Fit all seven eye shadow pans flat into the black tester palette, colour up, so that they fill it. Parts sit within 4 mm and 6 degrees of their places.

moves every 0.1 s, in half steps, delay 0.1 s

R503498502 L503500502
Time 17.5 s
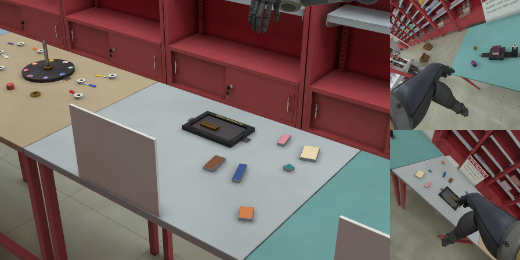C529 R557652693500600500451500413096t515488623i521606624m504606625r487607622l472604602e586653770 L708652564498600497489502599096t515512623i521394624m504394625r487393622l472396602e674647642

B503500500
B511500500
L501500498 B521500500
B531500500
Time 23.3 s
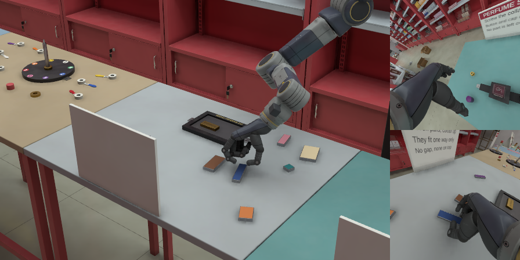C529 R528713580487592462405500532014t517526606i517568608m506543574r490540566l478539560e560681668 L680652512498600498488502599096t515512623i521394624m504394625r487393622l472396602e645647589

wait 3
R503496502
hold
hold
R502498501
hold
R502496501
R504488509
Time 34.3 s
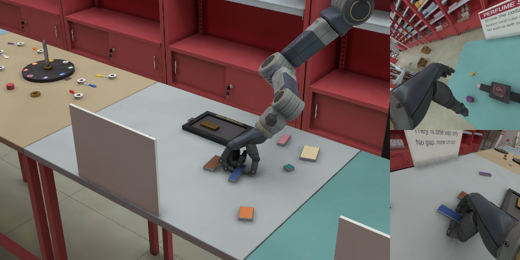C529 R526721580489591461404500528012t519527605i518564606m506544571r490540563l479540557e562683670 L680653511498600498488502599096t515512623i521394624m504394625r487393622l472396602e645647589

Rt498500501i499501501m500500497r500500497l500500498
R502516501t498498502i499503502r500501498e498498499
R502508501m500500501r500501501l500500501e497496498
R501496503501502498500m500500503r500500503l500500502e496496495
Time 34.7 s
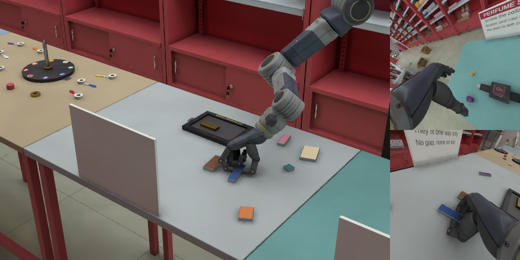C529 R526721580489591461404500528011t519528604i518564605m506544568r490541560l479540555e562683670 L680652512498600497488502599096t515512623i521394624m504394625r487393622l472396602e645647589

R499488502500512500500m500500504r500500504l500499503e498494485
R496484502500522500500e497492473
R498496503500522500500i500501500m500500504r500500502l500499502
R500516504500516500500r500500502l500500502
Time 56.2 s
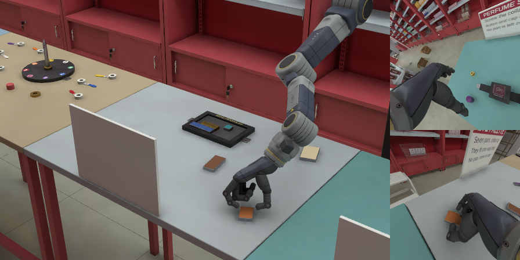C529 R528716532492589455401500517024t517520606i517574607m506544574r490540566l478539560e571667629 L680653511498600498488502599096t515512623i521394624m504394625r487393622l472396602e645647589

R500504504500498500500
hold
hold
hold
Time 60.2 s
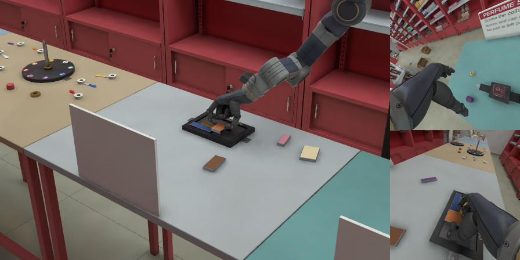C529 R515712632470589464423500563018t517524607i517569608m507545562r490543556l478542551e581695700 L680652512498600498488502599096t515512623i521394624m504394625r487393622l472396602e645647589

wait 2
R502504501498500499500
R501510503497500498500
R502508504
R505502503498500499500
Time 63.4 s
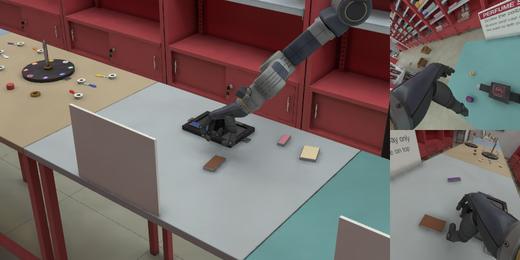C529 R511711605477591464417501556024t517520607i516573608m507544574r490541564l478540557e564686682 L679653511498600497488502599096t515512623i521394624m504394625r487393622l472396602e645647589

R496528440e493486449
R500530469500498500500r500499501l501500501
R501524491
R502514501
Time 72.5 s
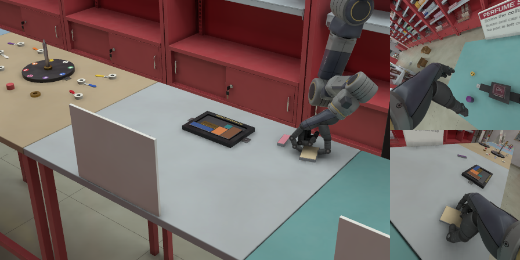C529 R579719602487593466406500535026t516518607i517575608m507543574r490540566l479539560e604707679 L680653511498600498488502599096t515512623i521394624m504394625r487393622l472396602e645647589

R501498503t501505499i501495498m500500497r500500497l501500497
R501488503t500506499i501494498m500500497r500500497l501500497
R497474505500496500500m500500497r500500497l501501497
R477462519500486500500m500500497r500500497l501501497e525504513
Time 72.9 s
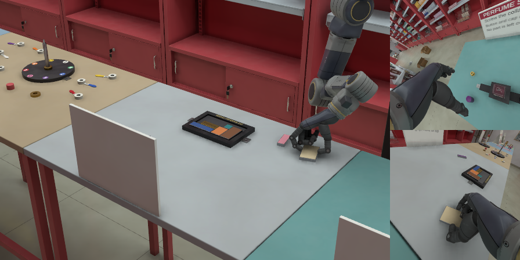C529 R579718602487593466406500535026t516518607i516575608m507543572r490540563l479539557e603707678 L680653511498600498488502599096t515512623i521394624m504394625r487393622l472396602e645647589

R455458536501474498500m500500497r500500497e582510530
R444470543498468499500m500500497r500500497l500500498e635506524
R438486545497466501500e640496507
R436498548501466503500m500500497r500501497l500500498
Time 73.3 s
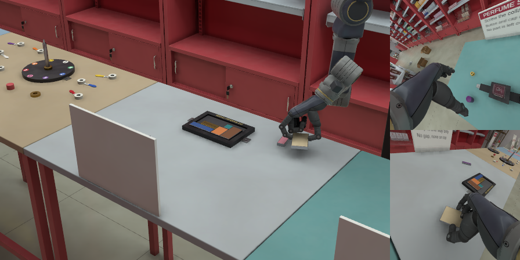C529 R572711606493594465402501521026t516518607i516575608m507543568r490540560l479540554e619708682 L680652511498600498488502599096t515512623i521394624m504394625r487393622l472396602e645647589

R425500556501460503500
R413500565499452502500
R405498569499450502500m500501498r499501499l500501499
R405498569499448502500
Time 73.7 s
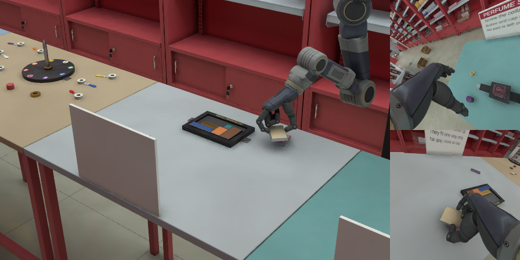C529 R555710619505593465401501488026t516518607i516575608m507543565r490541557l479540552e630707679 L680653511498600498488502599096t515512623i521394624m504394625r487393622l472396602e645647589

R406498568497446501500
R409498567497448501500m500501499r500502499l500501499
R410496565497448501500e379476554
R414496563499450502500
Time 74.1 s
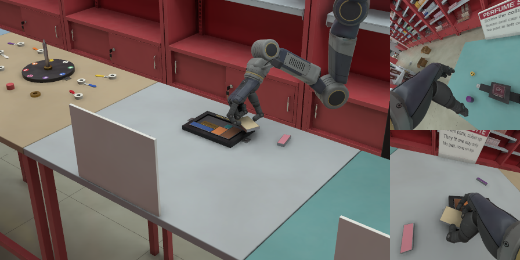C529 R534710634518593468413501451026t516518607i516575608m507545563r490542556l478541551e607707683 L680652511498600498488502599096t515512623i521394624m504394625r487393622l472396602e645647589

R425500556499456502500
R442502542499466502500
R466508526500480500500
R486514512500490500500
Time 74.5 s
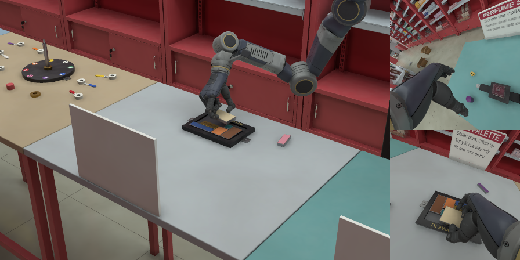C529 R517711647527593475433500426027t516518607i516575608m507545563r490543556l478542551e586699693 L679652512498600497488502599096t515512623i521394624m504394625r487393622l472396602e645647589

R498512503
hold
hold
R502498501
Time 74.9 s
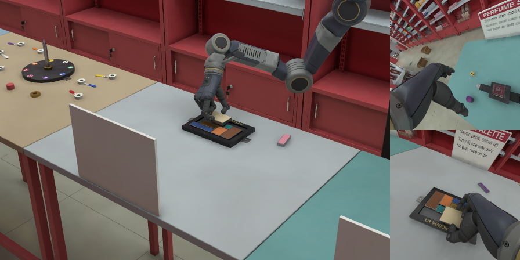C529 R515713648529593476437500423027t516518607i516575608m507545563r490543556l478542551e584698694 L680652511498600498488502599096t515512623i521394624m504394625r487393622l472396602e645647589

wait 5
R503496499
hold
hold
hold
R502504501497500498500
R502508501495502497500
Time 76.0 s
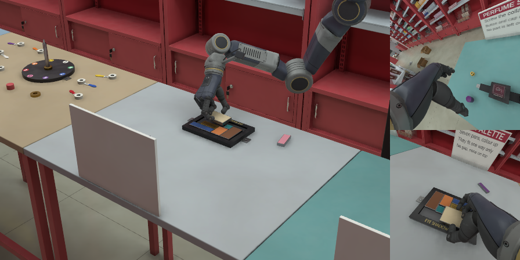C529 R515713648529593476436500423027t516518607i516575608m507545563r490543556l478542551e584698694 L680652512498600497488502599096t515512623i521394624m504394625r487393622l472396602e645647589

R501506498
R499502497498500499500
hold
R501500498
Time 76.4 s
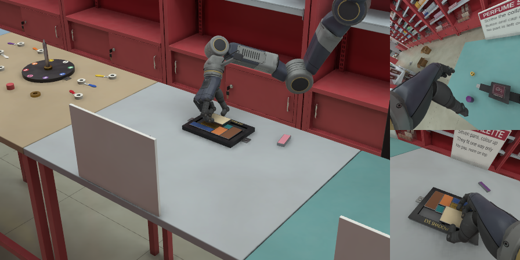C529 R515715648530592474436499423027t516518607i517574608m507545563r490543556l478542551e584698694 L680652512498600497488502599096t515512623i521394624m504394625r487393622l472396602e645647589

R503502499
R503504499
R503502499
R505500499
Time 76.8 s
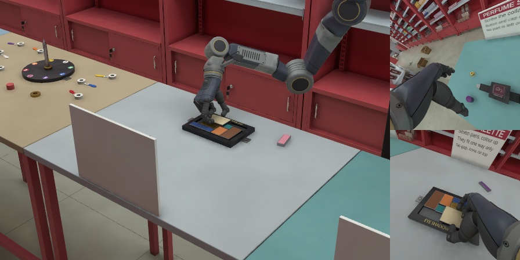C529 R515715648530592474436499423027t516518607i517574607m507545563r490543556l478542551e584698694 L680652512498600497488502599096t515512623i521394624m504394625r487393622l472396602e645647589

hold
hold
hold
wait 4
Rt500503499i500497500
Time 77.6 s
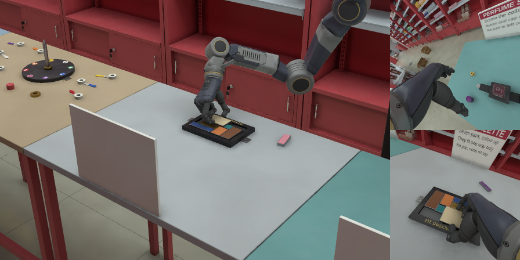C529 R515716647530592474436499423027t516518607i517574607m507545563r490543556l478542551e585699693 L680652512498600497488502599096t515512623i521394624m504394625r487393622l472396602e645647589

Rt500499500i500499500
R503498502500502500500t499498500i500502500
Rt499497501i500503499
R502498501t500498501i500504500m500499503r500499502l500499501
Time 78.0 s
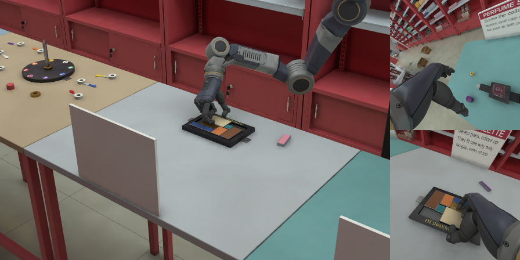C529 R515716647530592473435499424029t515517607i516575608m507545563r490543556l478542551e585699693 L680652512498600497488502599096t515512623i521394624m504394625r487393622l472396602e645647589

Rm500499506r500496504l501498505
R502496501t501503498i500496500m500499511r500497510l501497509
R498484499t502511498i501489500
R488472493500506500500t501509499i500493500
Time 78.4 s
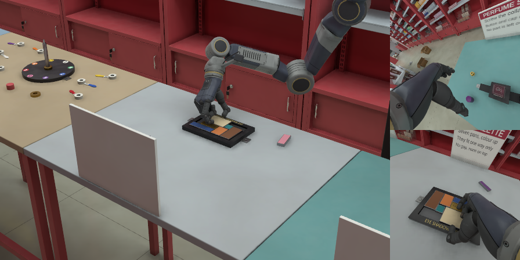C529 R515715647530592473435499424027t516517607i516575608m507544572r490540563l479539557e585699693 L680652512498600497488502599096t515512623i521394624m504394625r487393622l472396602e645647589

R458472480500518500500t500502499i500498499m500500501r500501501l500501500
R427482466498530499500i500498500l500501500
R408492455497540498500t500499500
R398498449497544498500t500501501e451472480
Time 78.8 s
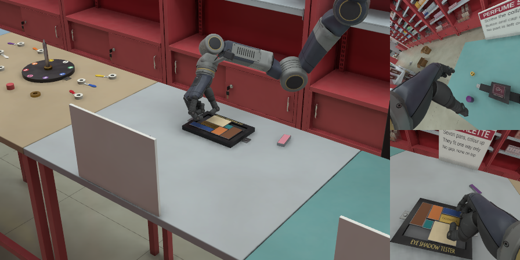C529 R503711642527591468424499435019t516522606i517569607m507544574r490541566l479539559e579696692 L680652512498600497488502599096t515512623i521394624m504394625r487393622l472396602e645647589

R393500448498546499500t501504500
R392500450498546499500t500501500i500498500
R395500449497546501500t500503499i500496499m500500498r500500499l500500499
R397504450497546501500t500501500i500499500m499500500r500499500l500499500
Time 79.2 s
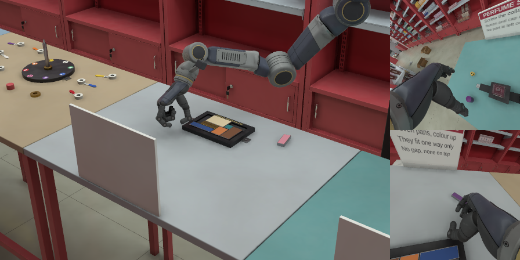C529 R479711630517590459407501464016t517524606i517567608m507544574r490541566l479540559e567688686 L679652512498600497488502599096t515512623i521394624m504394625r487393622l472396602e645647589

R413516458497540501500t501502500i500501500m500500501
R436528467499530502500r500500501
R464532483499518502500
R487526495
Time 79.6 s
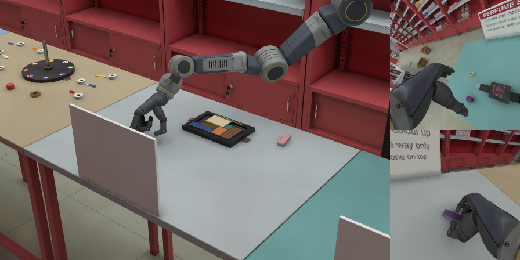C529 R462715621506589455401501488013t518527606i517567607m507544574r490540566l478539559e558679676 L679653511498600497488502599096t515512623i521394624m504394625r487393622l472396602e645647589

R499514502501504503500
hold
hold
hold
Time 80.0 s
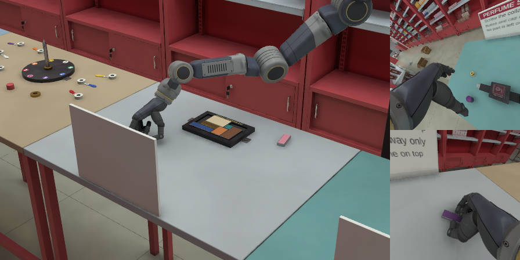C529 R461718621504589455400500491013t518527606i517567607m507544574r490540566l478539559e558679675 L680652512498600497488502599096t515512623i521394624m504394625r487393622l472396602e645647589

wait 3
Rt500505500i501495500
hold
Ri501495500
Rt500498500i500499500
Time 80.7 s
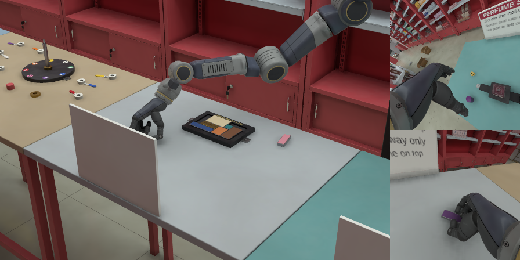C529 R461718621504589455400500491009t518530606i518564608m507544574r490540566l478539559e558679675 L680652512498600497488502599096t515512623i521394624m504394625r487393622l472396602e645647589

Rt500501499i500497499m500500499r500500499l501501499
R503500499t500504498i500495498m500500497r500500497l501501497
R504492500i501496498
R505478503t500506498i501494498m500500497r500500497l501500497
R516464512500508500500i501493497m500500497r500500497
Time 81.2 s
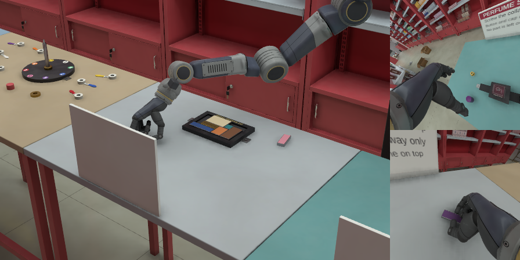C529 R461718621504589455400500491009t518529607i518563608m507544572r490540564l479540557e558679675 L680652512498600497488502599096t515512623i521394624m504394625r487393622l472396602e645647589

R539454528500518500500m500500497r500500497l500500498
R564462545500530500500m500500497r500500497l500500498e553556536
R581478560500540500500e573568534
R593494567498546499500m500500497r500501497l500501498e587570522
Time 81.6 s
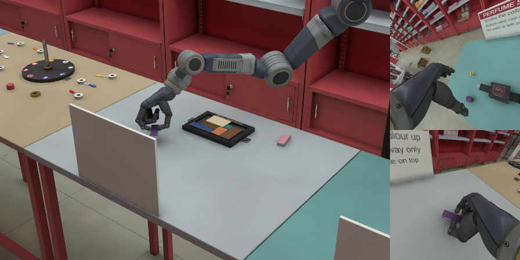C529 R468710627498589455400500504009t518529607i518563608m507544568r490540560l479540554e565687680 L679652512498600498488502599096t515512623i521394624m504394625r487393622l472396602e645647589

R596498569498548499500
R595498568500548500500t500506497m500500497l500501498
R595498568500548500500r500501498
R587500561500544500500
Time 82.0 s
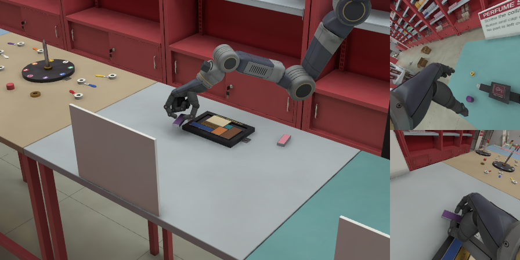C529 R487709641482589458408499538009t518529607i518563608m507544565r490541558l479541552e585701683 L680652512498600497488502599096t515512623i521394624m504394625r487393622l472396602e645647589

R572504552500536500500m500501499r499501499l500501499
R550510537501524498500
R528516519501514498500
R512516507
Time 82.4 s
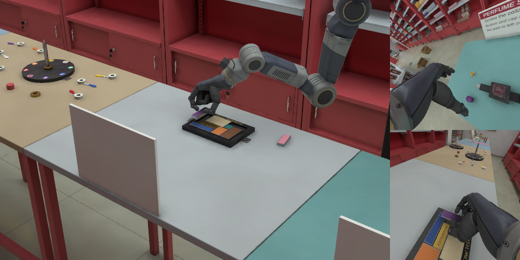C529 R501710652471588463420499560009t518529607i518563608m507544563r490542556l478541551e600706681 L680652512498600497488502599096t515512623i521394624m504394625r487393622l472396602e645647589

hold
hold
hold
R503498502
hold
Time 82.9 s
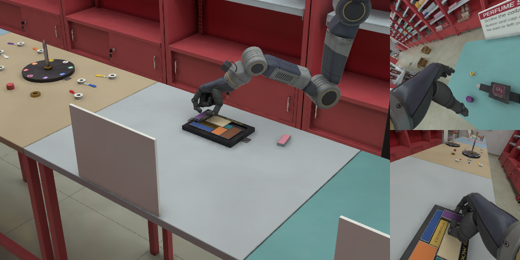C529 R503713653471589465423500563009t518529607i518563608m507545563r490542556l478542551e603707681 L680652512498600498488502599096t515512623i521394624m504394625r487393622l472396602e645647589

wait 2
R502504501498498499500
R502510501
R503506499498498499500
R504500498
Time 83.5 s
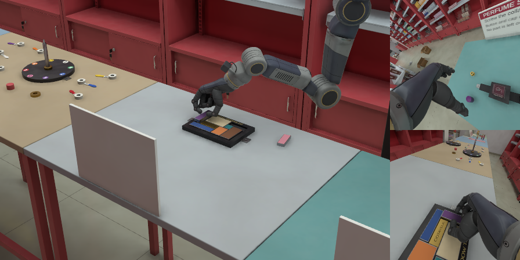C529 R503714653471589464422501563009t518529607i518563608m507545563r490542556l478542551e603707681 L680652512498600497488502599096t515512623i521394624m504394625r487393622l472396602e645647589

R504500498
R503502499
R503504499
R503506499
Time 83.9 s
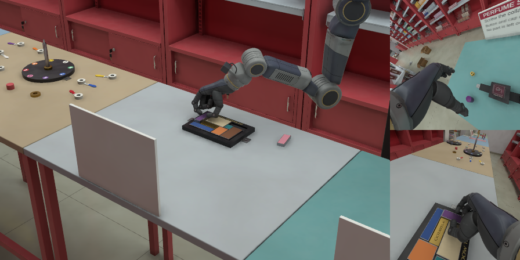C529 R503714653472589463422501562009t518529607i518563608m507545563r490542556l478542551e604707681 L680652512498600497488502599096t515512623i521394624m504394625r487393622l472396602e645647589

R502504501
hold
R503500502
hold
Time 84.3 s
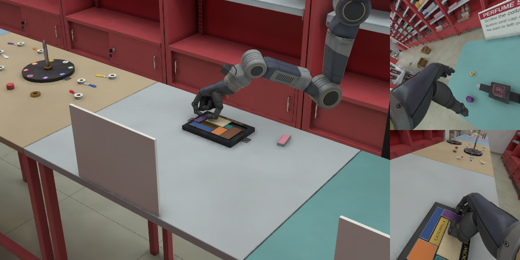C529 R503716653472589463422501562009t518529607i518563608m507545563r490542556l478542551e604707681 L680652512498600498488502599096t515512623i521394624m504394625r487393622l472396602e645647589

hold
R502498501
hold
hold
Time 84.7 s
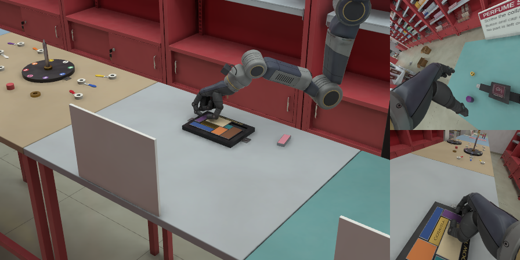C529 R504716653472589463422501562009t518529607i518563608m507545563r490542556l478542551e604707681 L680652512498600497488502599096t515512623i521394624m504394625r487393622l472396602e645647589

hold
Rt500503499i501497499
Rt501500500i500499500
R502498501500498500500t500498500i500502500
R502494501t500496501i500503500
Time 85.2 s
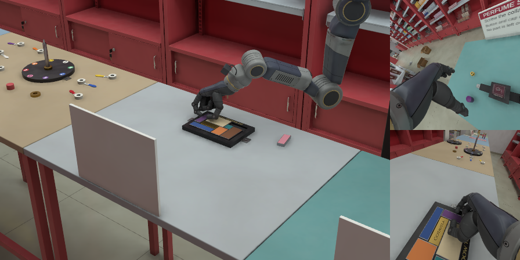C529 R503716653472589463422501562009t518529607i518563608m507545563r490542556l478542551e604707681 L680652512498600497488502599096t515512623i521394624m504394625r487393622l472396602e645647589

R504484500t499497500i499505500m500500501r500500501l500500501
R513474494500498500500m500499505r500500503l500498504
R539474481503496499500t499500499m500500506r500499504l500499503
R567480465504494498500i500500499m500500506r500499507l501498505
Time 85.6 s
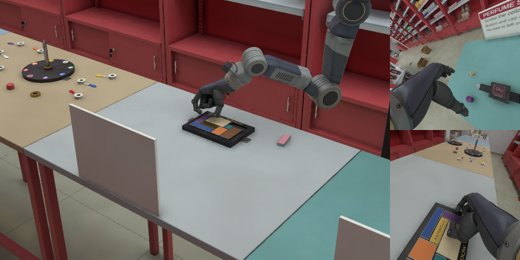C529 R504713653473589463421501561015t518526607i517567608m507544565r490542557l478541552e604707681 L680652512498600497488502599096t515512623i521394624m504394625r487393622l472396602e645647589

R588490454504494498500m500500506l501500503
R599496447504492498500r500499505l500500503
R602500446504492498500r500500502l500500502
R602502446505492496500r500500502
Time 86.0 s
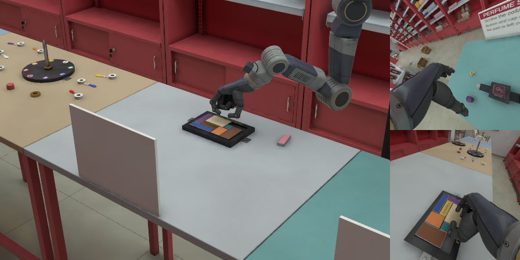C529 R522710643476590464418500557014t517526607i517567608m507544573r490540564l478540557e613708680 L680652511498600497488502599096t515512623i521394624m504394625r487393622l472396602e645647589

R602502446505492496500m500500501r500500501
R602500446505492496500l501500501
R600502445505492496500
R596504448505492499500
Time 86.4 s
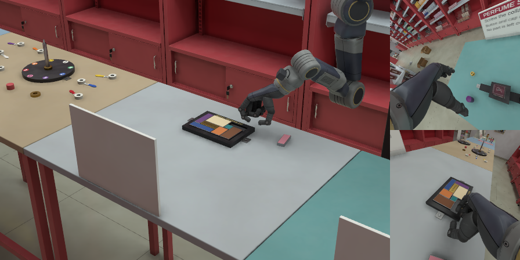C529 R544711631480592466415500553014t517526607i517567608m507544574r490540566l478540559e623708682 L680652511498600498488502599096t515512623i521394624m504394625r487393622l472396602e645647589

R581518457504492498500e520496510
R560532470502494497500l500499501
R531532483
R513526494500498500500
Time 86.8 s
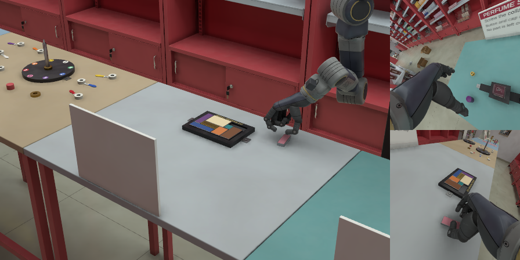C529 R561715622483593468412500548014t517526607i517567608m507544574r490540566l479539559e628707684 L680653511498600498488502599096t515512623i521394624m504394625r487393622l472396602e645647589

R504516500
hold
hold
R499498502
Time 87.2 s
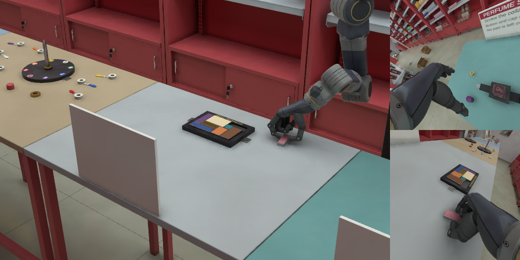C529 R563718621483593468412500548014t517526607i517567608m507544574r490540566l478539560e632706685 L680653511498600498488502599096t515512623i521394624m504394625r487393622l472396602e645647589

hold
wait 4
R499500502
hold
hold
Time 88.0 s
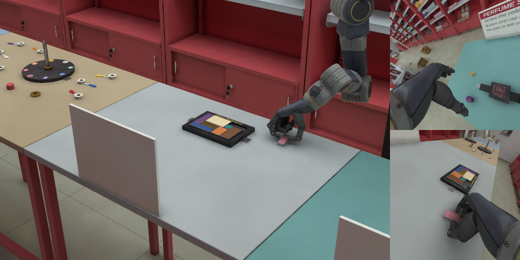C529 R563718621483593468412500548014t517526607i517567608m507544574r490540566l478539560e631707685 L680653511498600498488502599096t515512623i521394624m504394625r487393622l472396602e645647589

hold
Rt501505500i501495500
hold
Rt500504500i500495500
Rt500501500i500498500
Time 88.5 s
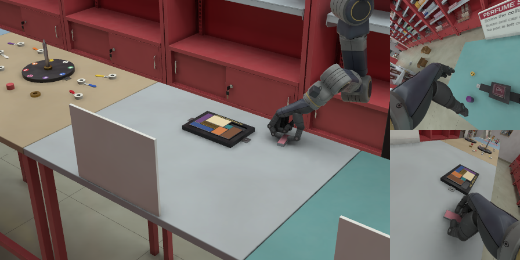C529 R563718621483593468412500548009t518530607i518564608m507544574r490540566l479539560e631707685 L680653511498600498488502599096t515512623i521394624m504394625r487393622l472396602e645647589

Rt500500499i500498499r500500499l500500499
Rt500502498i501496498m500500497r500500497l501500498
Rt500504497i501495497l501501497
Rt500505498i501494498m500500497r500500497
